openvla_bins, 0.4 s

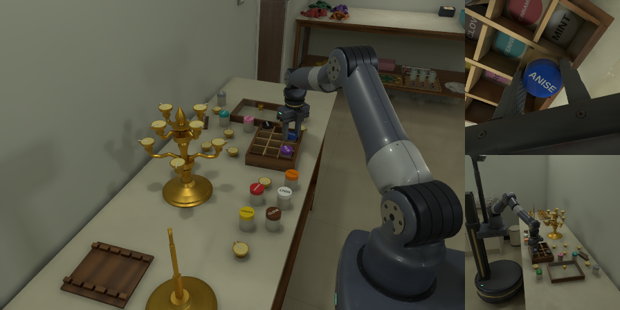R 217 -73 1272, 1 83 56, 88 -27 38, 42. Base. Camera 729, 0 -82 -57

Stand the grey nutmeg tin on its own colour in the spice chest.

128 125 126 128 128 128 131 128 128 128
